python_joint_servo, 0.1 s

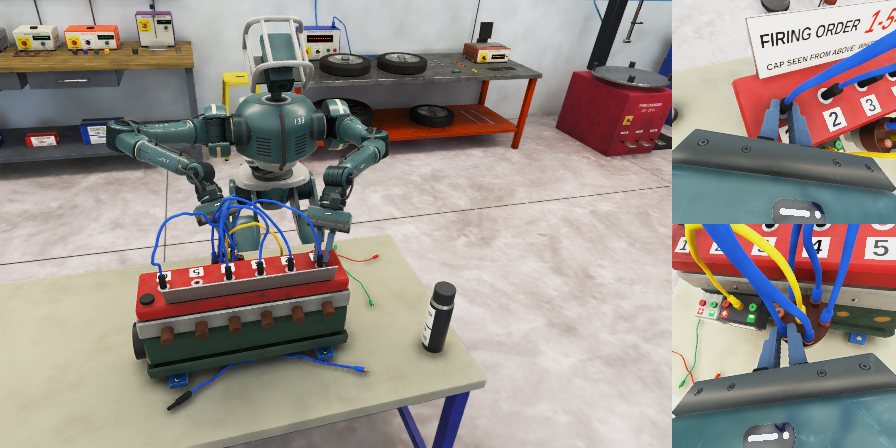R joints 115 60 -115 112 75 -44 38, 551 -219 215, 64 28 -71, 38 -92 -1, 11. L joints 99 8 -94 51 88 -51 17, 707 -9 249, 59 -35 -73, -50 -87 1, 13. Torso joints 233. Base. Camera 1606 -260 954, -80 25 -54, 27 96 5
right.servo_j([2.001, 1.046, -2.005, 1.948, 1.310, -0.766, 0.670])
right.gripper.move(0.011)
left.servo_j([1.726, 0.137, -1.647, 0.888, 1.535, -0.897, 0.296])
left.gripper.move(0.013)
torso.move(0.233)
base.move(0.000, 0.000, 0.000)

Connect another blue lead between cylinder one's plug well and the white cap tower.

right.servo_j([1.967, 1.020, -2.019, 1.906, 1.349, -0.759, 0.632])
right.gripper.move(0.000)
left.servo_j([1.676, 0.090, -1.643, 0.793, 1.563, -0.912, 0.233])
left.gripper.move(0.000)
torso.move(0.230)
